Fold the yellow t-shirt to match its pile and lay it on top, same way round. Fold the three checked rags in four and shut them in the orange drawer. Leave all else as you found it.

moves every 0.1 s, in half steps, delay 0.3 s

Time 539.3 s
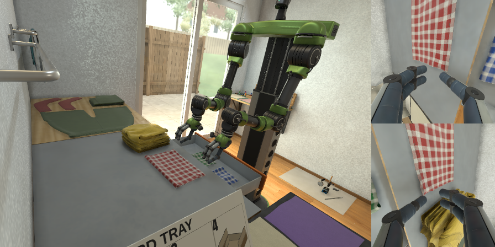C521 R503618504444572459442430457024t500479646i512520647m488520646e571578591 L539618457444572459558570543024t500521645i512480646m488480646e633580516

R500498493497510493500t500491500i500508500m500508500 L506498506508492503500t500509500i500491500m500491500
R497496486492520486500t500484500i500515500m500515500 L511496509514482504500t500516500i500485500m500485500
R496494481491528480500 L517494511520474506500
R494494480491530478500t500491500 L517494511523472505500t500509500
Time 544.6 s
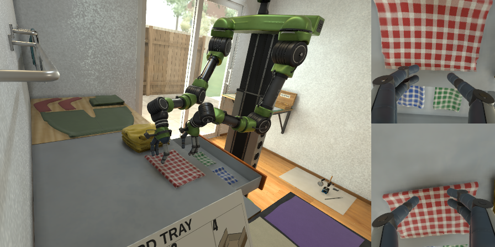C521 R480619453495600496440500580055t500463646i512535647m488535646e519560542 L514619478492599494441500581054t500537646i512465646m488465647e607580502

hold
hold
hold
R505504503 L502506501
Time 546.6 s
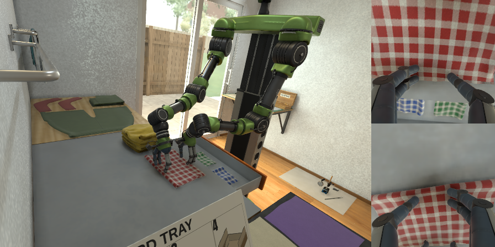C521 R483633453500600499441501580055t500463646i512535647m488535646e518557539 L512633475498600497441501580054t500537646i512465646m488465647e602579500

R502500501 L501502503
R502504501 L502506501
R502506501 L502508501
R502506501 L502508501
R502506501 L502508501
hold
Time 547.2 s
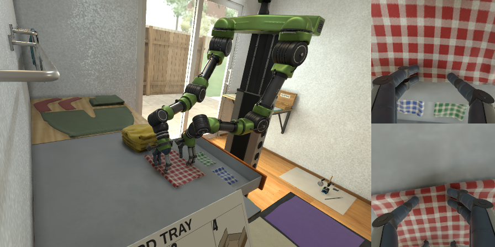C521 R483634453500600499441501580055t500463646i512535647m488535646e518557539 L512634475498600497441501580054t500537646i512465646m488465646e602579500

hold
R501506503
hold
Rm500500501
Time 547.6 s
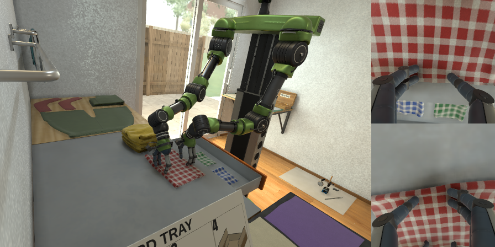C521 R484634453500600499441501580055t500463646i512535646m488536646e518556538 L512634475497600497441501580054t500537645i512465646m488465646e602579500

hold
Lm500499501
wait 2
Rt500505500i500495501m500495501 L502506501t500495500i500505500m500504501
Ri500495500m500495500
Rt500505500 Lm500505500
Rt500505500i500495500m500495500 Lt500495500i500505500m500505500
R503504502t500506499i500495500m500495500 Lt500495500i500505500m500505500
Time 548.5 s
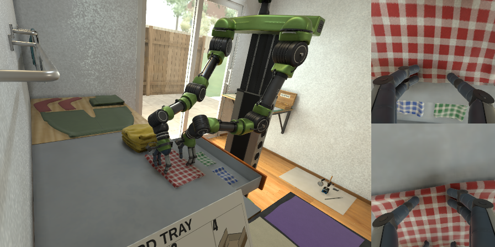C521 R483634453500600500441500581050t500466646i512533647m488534647e518556538 L512634475498600497441501580050t500534645i512467647m488465646e602579500

Lt500495500i500505500m500505500
Rt500505500i500495500m500496500 Lt500495500i500505500
R502506504t500504500m500496500 Lt500495500i500505500m500504500
Rt500504500i500495500m500496500 Lt500495500i500505500m500504500
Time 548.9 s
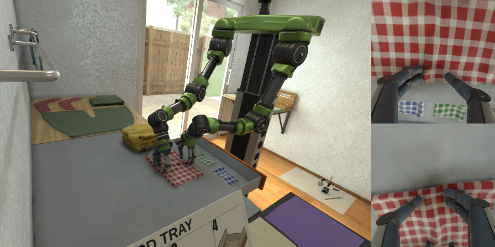C521 R483634453500600499441500580040t500472645i512529646m488529646e518556538 L512634475498600497441501580041t500529645i512473647m488469646e602579500

Rt500505500m500496500 Lt500495500i500505500m500504501
Rt500505500i500496500m500496500 Lt500495500i500505500m500504501
Rt500505500i500496500 Lt500496500i500505500m500504501
R503506502t500505500i500496500m500496500 Lt500496500i500505500m500504500
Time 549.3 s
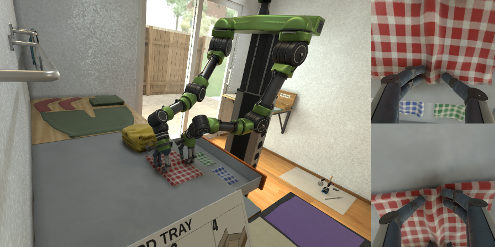C521 R483634453500600499441500580032t500476645i512525646m488526646e518556538 L512634475497600497441501580032t500524645i512478647m488473646e602579500

Rt500505500i500496501 Lt500496500i500505500m500504500
Rt500505500i500496501m500497501 Lt500496500i500505500m500504500
Rt500505500i500496501m500497501 Lt500496501i500505500m500504501
Rt500505500i500496500m500497501 Lt500496501i500505500
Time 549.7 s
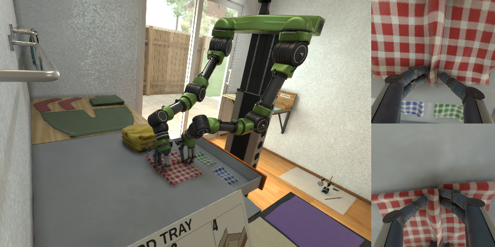C521 R483634453500600499441501580023t500482645i512521646m488522646e518556538 L512634475498600496441501580022t500520645i512483647m488477646e602579500

Rt500505500i500495500m500496500 Lt500496500i500505500m500503501
Rt500505500i500495500m500496500 Lt500495500i500506500m500504501
Rt500505500i500495500m500496500 Lt500494500i500506500m500504501
Rt500506500i500495500m500496500 Li500506500m500504501
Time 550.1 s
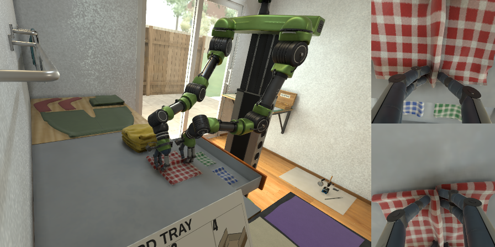C521 R483634453500600499441501580014t500487646i512518646m488519646e518556538 L512634475497600497441501580013t500515646i512487647m488481646e602579500

Rt500506500i500495500m500496500 Lt500495500i500506499m500504500
Rt500506499i500496500m500496500 Lt500494499i500507499m500505500
Rt500506499i500495500m500496500 Lt500498499i500508499m500505500
R501506506t500501499i500495500m500495500 Lt500499499i500503499m500505500
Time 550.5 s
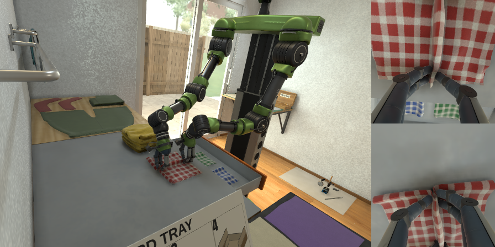C521 R483634453500600499441501580005t500493646i512513646m488515646e518556538 L512634475497600497441501580005t500511646i512491648m488486647e602579500

Ri500497500 Lm500506500
Ri500500499m500495500 L503506502m500506499
Rm500494500 Lt500497499i500504499m500501500
Lt500486494i500513495m500509496
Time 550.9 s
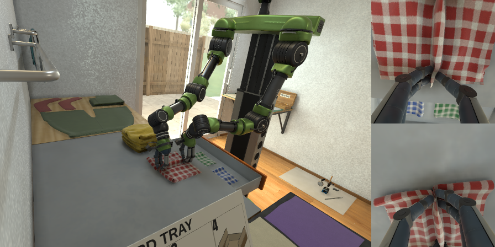C521 R483634453500600499441501580002t500493646i512511647m488513647e518557538 L512634475497600496441501580004t500512646i512492648m488489647e602579500

Rt500507497i500494498m500495498 Lt500475486i500522489m500517491
Rt500518490i500485494m500487494 L501508503t500468479i500527484m500524487
Rt500528481i500477489m500479488
Rt500530480i500475488m500477488 Lt500469480
Rm500478488 L503506502
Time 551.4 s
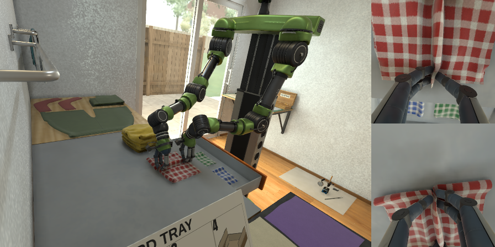C521 R483634453500600499441501580001t500493646i512511646m488510647e518557538 L512634475497600496441501580001t500510645i512494647m488491646e602579500

Rt500528481i500476488
R502506504
hold
L503508502
hold
R502508504
hold
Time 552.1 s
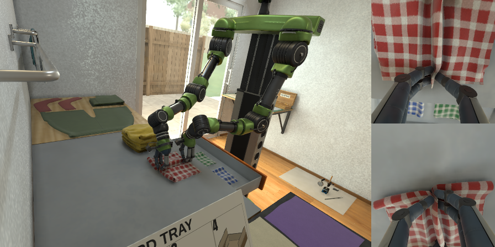C521 R483634453500600499441501580000t500495644i512510646m488509645e518557539 L512634475497600496441501580000t500510645i512494647m488492646e602579500

L503506502
R501506503
L503508502
hold
hold
hold
L503506502
hold
L503508502
hold
hold
hold
L503506502
hold
L503508502
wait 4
L503506502
hold
hold
R502496504 L503498502
R502486504 L503488502502500501500
R503476502502500501500 L503480502
R503468502501500503500 L503474507t500471482
R503466502498502503500 L504468505501500503500m500521489
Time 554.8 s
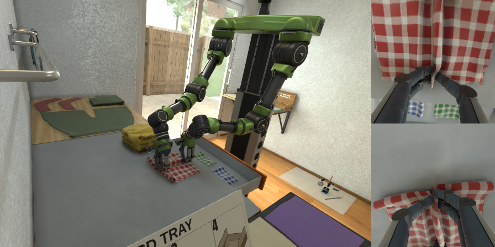C521 R483634453500600499441501580000t500495644i512510646m488509645e518557539 L512634475497600496441501580000t500510645i512494647m488491646e602579500

R502466504498500503500 L504468505498500503500
R502468504498500503500 L503468502497500505500
R501466503497500505500 L503468502496500507500
R501466503 L502468501496500507500
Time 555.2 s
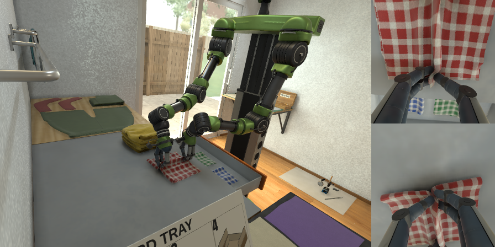C521 R484629453499600499441500581000t500495644i512510646m488509645e520560541 L512630475496600497440500580000t500508644i512493647m488493645e603580500

R502466504497500505500 L502466501496500507500
R502466504 L502466501495500504500
R503468502497500505500 L503466502495500504500
R503468502 L502468504495500504500
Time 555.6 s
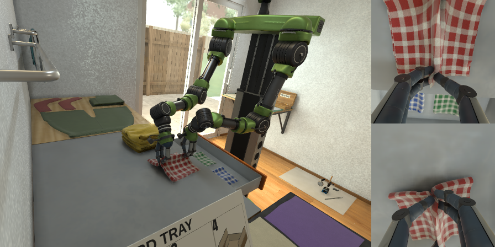C521 R484624453497600497441500581000t500495644i512510646m488509645e521562543 L512624475492600495440499580000t500508644i512493647m488493645e605580501

R503468502498500503500 L502468504496502507500
R501466503498500503500 L502468501496502507500
R502466504497500505500 L502468501496500507500
R504468505 L503468502497500505500
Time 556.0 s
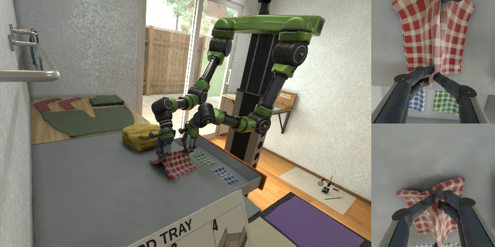C521 R484619453494600496441500580000t500495644i512510646m488509645e522563544 L512619475490599492440500580000t500508644i512493647m488493645e606580502

R506468506495500504500 L507468504497500505500
R506468506 L508468505495500504500
R507468507498500503500 L508468505494500506500
R507468507498500503500 L507468507494500506500
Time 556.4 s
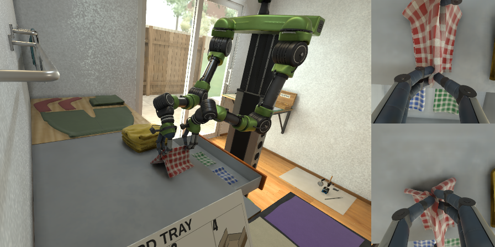C521 R484613454492599494441500580000t500495644i512510646m488509645e523564545 L512614475486599490441500581000t500508644i512493647m488493645e607580502

R507468507497500505500 L508468505496500507500
R507468507 L508468505497500505500
R507468507497500505500 L508468505497500505500
R507468507 L507468507497500505500
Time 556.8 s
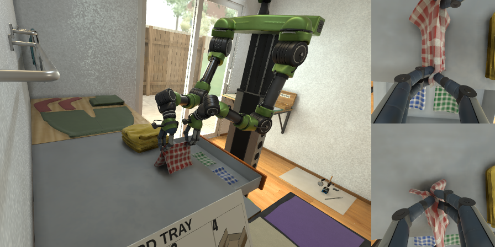C521 R485608455490599492441500580000t500495644i512510646m488509645e525565547 L513608476483598487441500581000t500508644i512493647m488493645e609581503

R507470507498500503500 L506470506496500507500
R506478506 L504478505
hold
hold
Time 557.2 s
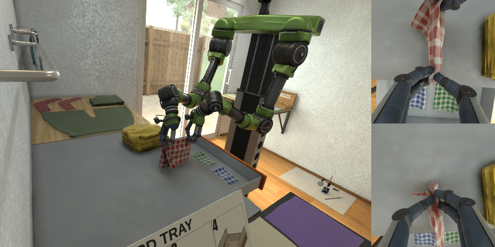C521 R486603455487599491441500580000t500495644i512510646m488509645e526566548 L515603477480597485441500581000t500508644i512493647m488493645e610581504

L502498501
hold
hold
hold
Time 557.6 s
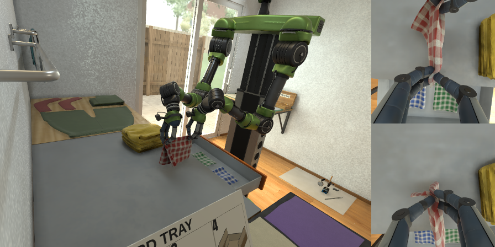C521 R487601456487599490441500580000t500495644i512509646m488509645e526567548 L515601477478596484441500581000t500508644i512493647m488493645e610581504

hold
hold
hold
hold
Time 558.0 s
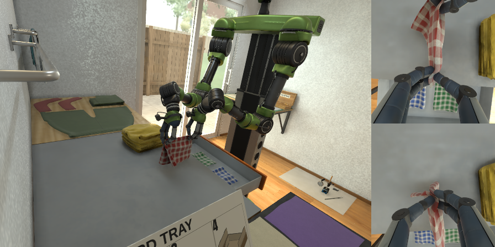C521 R487601456487599490441500580000t500495644i512509646m488509645e526567548 L515601477478596484441500581000t500508644i512493647m488493645e610581504

B494498500
B483493500
B471488500
B460484500
B451481500
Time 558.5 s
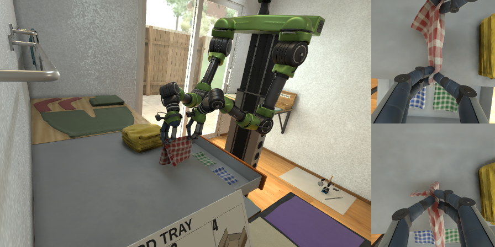C521 R487602457487599491441500580000t500495644i512509646m488509645e527567551 L516602478478596485441499581000t500508644i512493647m488493645e612581507

B444478500
B440476500
B439475500
B441476500
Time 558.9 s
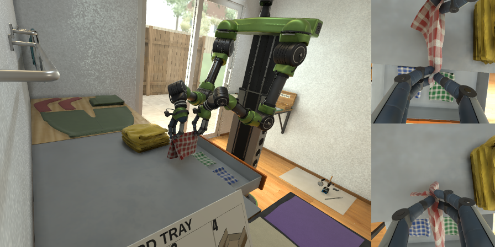C521 R498601478487599490441500580000t500495644i512509646m488509645e537567570 L526601499478596484441500581000t500508644i512493647m488493645e622581525

B445478500
B452481500
B461484500
B471489500
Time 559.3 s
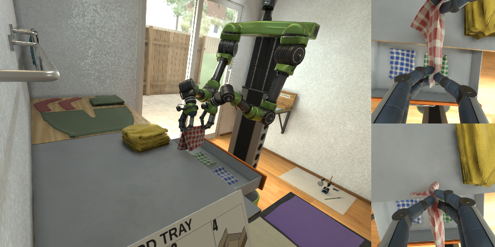C521 R510601502487599490441500580000t500496644i512509646m488509645e549567594 L538601523478596484441500581000t500508644i512493647m488493645e633581549

B483493500
hold
hold
hold
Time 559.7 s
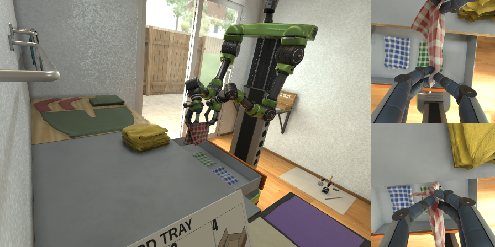C521 R516600515487599490441500580000t500495644i512509646m488509645e555566606 L545601536478596484441500581000t500508644i512493647m488493645e640581562

hold
hold
hold
hold
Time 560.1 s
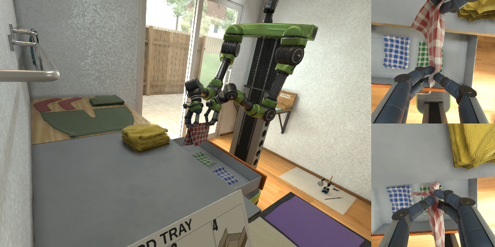C521 R516601513487599491441500580000t500495644i512509646m488509645e555567606 L544601534478596485441499581000t500508644i512493647m488493645e640581562

hold
hold
hold
hold
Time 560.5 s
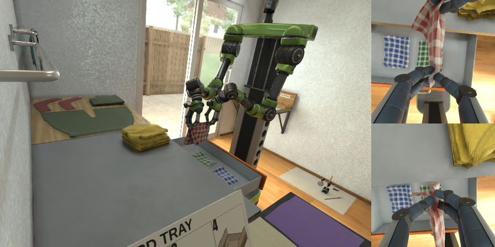C521 R516601514487599490441500580000t500495644i512509646m488509645e555567606 L545601535478596484441500581000t500508644i512493647m488493645e640581562

hold
hold
hold
hold
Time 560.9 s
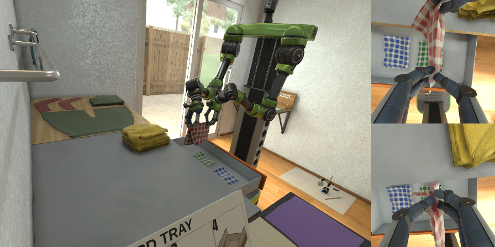C521 R516601514487599490441500580000t500495644i512509646m488509645e555567606 L544601535478596485441500581000t500508644i512493647m488493645e640581562

hold
R502504508497500501500 L502504508498500499500
R502510515496500500500 L502510515494500499500
R502516523494500499500 L503516521492500497500
R503518525492500497500 L504518524492500497500
R504520524492500497500 L504518524492500497500
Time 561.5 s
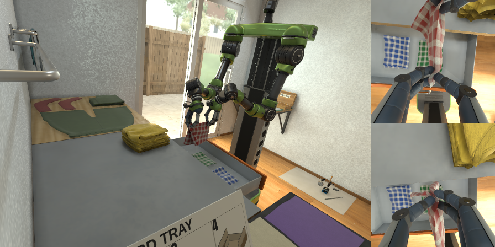C521 R516601514487599490440500580000t500495644i512509646m488509645e556567607 L544601535478596484441500581000t500508644i512493647m488493645e640581562

R504518524491500499500 L502518523
R502518523491502499500 L502518523494500499500
R502518523491502499500 L502518523493500496500
R502518523492500497500 L504518524492500497500
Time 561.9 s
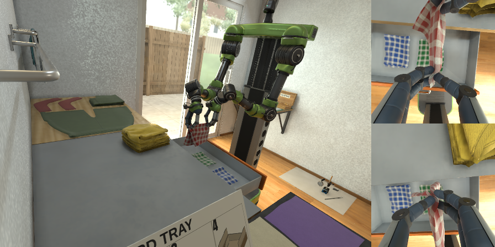C521 R517605518488598486440505580000t500495644i512509646m488508645e557571612 L545605539480596480441505580000t500508644i512493647m488493645e642582564

R504520524492500497500 L502518523492500497500
R502522520492500497500 L502522520492500497500
R499526516492500497500 L499526516492500495500
R497530512490500496500 L498530511492500495500
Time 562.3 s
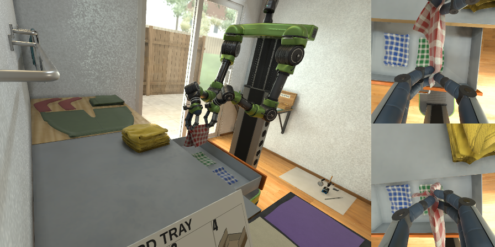C521 R517608522489598481441509580000t500495644i512509646m488508645e559573618 L545608542482595476441509580000t500508644i512493647m488493645e644582565

R496532510490500496500 L498532511492500495500
R496532510490502496500 L496532510492500495500
R496530510490502496500 L497530512492500495500
R497530512490500496500 L497530512490500496500
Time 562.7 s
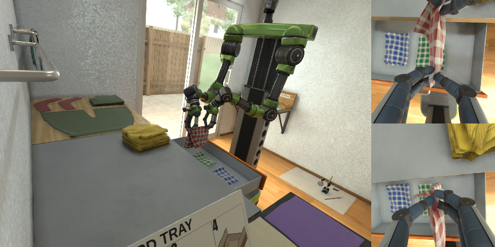C521 R517612524491597476441514580000t500495644i512509646m488508645e561575621 L545612544484595471441514580000t500508644i512493647m488493645e644582566

R497532512490500496500 L496530510490500496500
R498532511490500496500 L496530510492502495500
R496530510490500496500 L496530510492502495500
R496530510492500495500 L495530511493500496500
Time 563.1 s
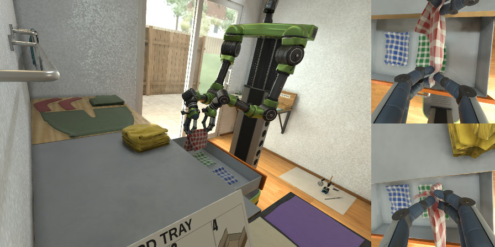C521 R516618525493595471442520579000t500495644i512509646m488508645e561576625 L544618546487593467442520579000t500507644i512493647m488493645e644582567

R495530511492500495500 L497530512492500497500
R495530511492500495500 L497530512493500496500
R495528511 L495528511493500496500
R495526511495500497500 L495526511495500497500
